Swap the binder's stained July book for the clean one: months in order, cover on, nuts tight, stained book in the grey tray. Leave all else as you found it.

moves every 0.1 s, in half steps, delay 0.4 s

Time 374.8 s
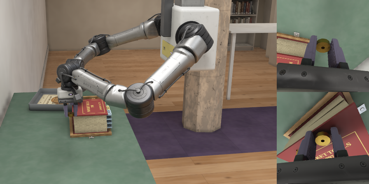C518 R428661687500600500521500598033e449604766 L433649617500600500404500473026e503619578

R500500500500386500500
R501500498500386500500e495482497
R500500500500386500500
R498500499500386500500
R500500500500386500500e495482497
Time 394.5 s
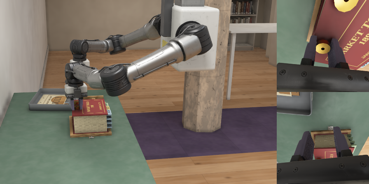C518 R426647735500600500595500531042e469610804 L431661668500600500597500523026e480607603

L500500500500614500500
L500500500502614501500
L500500500502616501500e494480499
L500500500500616500500
L500500500500614500500
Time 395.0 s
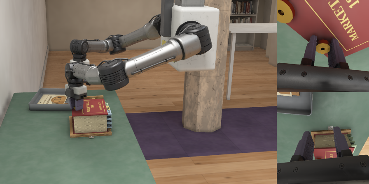C518 R426647735500600500595500531042e469610804 L431661668500600500570499429026e478601602

L500500500500614500500
L500500500500608500510
L500500500500570500507
hold
hold
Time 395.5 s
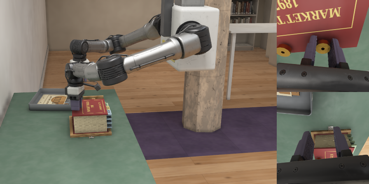C518 R426647735500600500595500531042e469610804 L431661668500600500485500401026e477597602

L500500500500492500500
L500500500500454500500e500500500
L500500500500412500500
L498500499500390500500
L500502500500386500500
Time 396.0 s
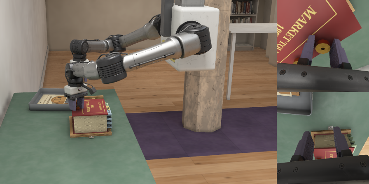C518 R426647735500600500595500531042e469610804 L431661668500600500431500428033e476596603

L500500500500386500500e503512499
L500500500500386500500
L498498499500384500500
L500500500500384500500
L502502501498386499500
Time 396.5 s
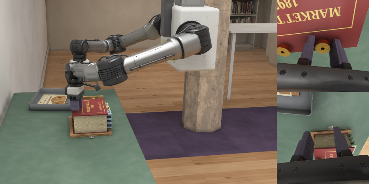C518 R426647735500600500595500531042e469610804 L431661668500600500495500400033e477598602

L502502501498386499500e505514503
L499500502500384500500
L498500499500384500500
L500500500500386500500
L500500500500386500500
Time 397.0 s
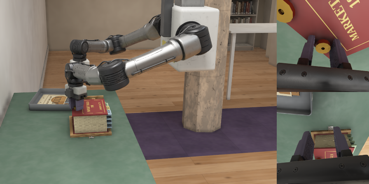C518 R426647735500600500595500531042e469611804 L431661668501600500583499444033e479603602

L500500500498386499500e505516503
L500500500498386499500
L500500500500386500500
L500500500500386500500
L500500500500384500500
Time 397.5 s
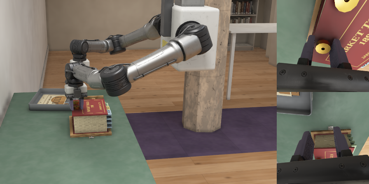C518 R426647735500600500595500531042e469610804 L431661668500600500594500533033e480608603

L500500500500384500500
L500502500500386500500e510522508
L502500501498386499500
L499500502498386499500
L500500500500384500500
